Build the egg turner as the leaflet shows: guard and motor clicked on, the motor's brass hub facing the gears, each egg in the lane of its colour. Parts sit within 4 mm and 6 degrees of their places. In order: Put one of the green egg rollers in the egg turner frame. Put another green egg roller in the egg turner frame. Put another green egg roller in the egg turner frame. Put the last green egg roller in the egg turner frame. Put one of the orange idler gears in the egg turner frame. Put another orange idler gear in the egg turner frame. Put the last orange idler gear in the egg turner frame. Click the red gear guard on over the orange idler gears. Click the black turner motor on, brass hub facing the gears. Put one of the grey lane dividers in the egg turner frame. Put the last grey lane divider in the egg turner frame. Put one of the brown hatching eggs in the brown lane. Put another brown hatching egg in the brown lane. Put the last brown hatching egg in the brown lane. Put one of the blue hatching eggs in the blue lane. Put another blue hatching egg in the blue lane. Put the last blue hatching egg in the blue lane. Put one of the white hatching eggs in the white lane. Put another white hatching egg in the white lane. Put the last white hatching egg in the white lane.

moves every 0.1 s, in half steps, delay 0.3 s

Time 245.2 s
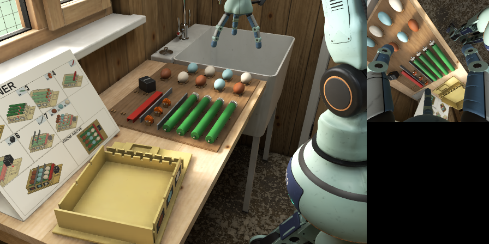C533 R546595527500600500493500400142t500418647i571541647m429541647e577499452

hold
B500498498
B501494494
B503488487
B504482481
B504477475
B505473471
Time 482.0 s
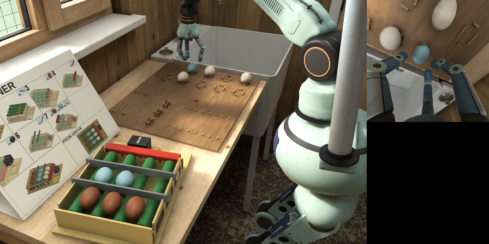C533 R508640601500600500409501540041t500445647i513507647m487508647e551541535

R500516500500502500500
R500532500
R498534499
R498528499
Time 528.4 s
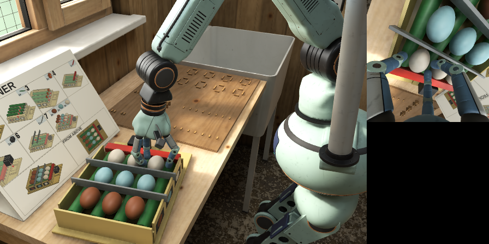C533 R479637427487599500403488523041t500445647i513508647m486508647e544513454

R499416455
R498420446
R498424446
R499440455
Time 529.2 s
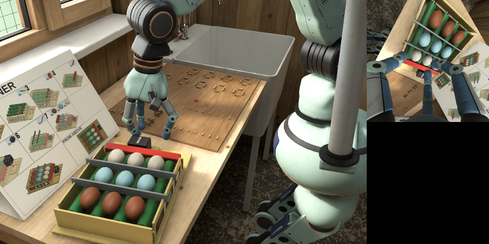C533 R479606413487599500403487523041t500445647i513508647m486508647e554506452

hold
hold
hold
hold
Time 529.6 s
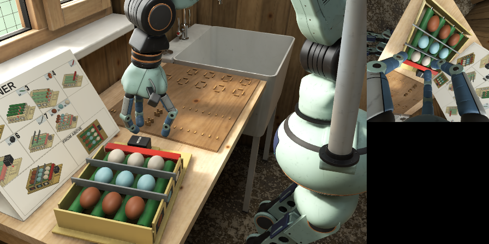C533 R478603410487599500403488523041t500445647i513508647m486508647e555506452

hold
hold
hold
hold
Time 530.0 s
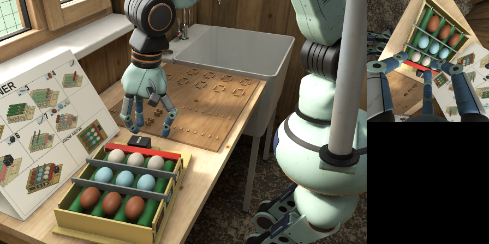C533 R478603411487599500403488523041t500445647i513508647m486508647e555506452

hold
hold
hold
hold
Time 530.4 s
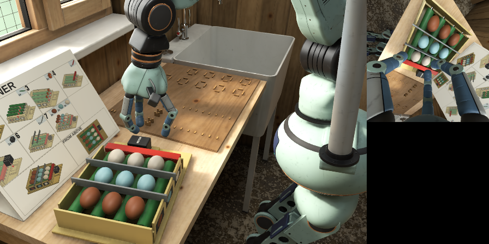C533 R478603411487599500403488523041t500445647i513508647m486508647e555506452

done
